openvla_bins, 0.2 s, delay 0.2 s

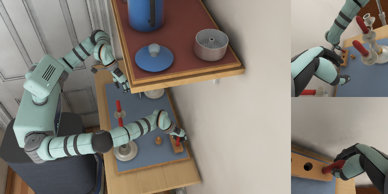R 167 216 1327, 3 62 78, 97 16 -16, 13, tips 13 26 104, 20 52 105, 6 52 105. L -116 -40 1270, 2 63 78, -81 -45 38, 33, tips 12 -17 104, 20 -62 105, 5 -62 105. Base. Camera 1273, -3 -63 -78

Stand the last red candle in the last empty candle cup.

109 121 106 128 122 121 0 129 129 128 128 127 128 128 128 128 128 128 128 128 128 128 104 128 128 128 128 128 128 128 128 128 128 128 128
